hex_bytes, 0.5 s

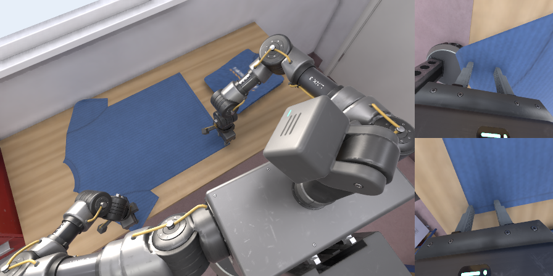R 55 1000 445, 1 100 0, -51 0 86, 45. L -322 1000 105, 0 100 0, -51 0 86, 47. Base. Camera 1021, -2 91 41, 100 2 0

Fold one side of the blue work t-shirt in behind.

80080280F8008008009717FB80183480080080091A800800800
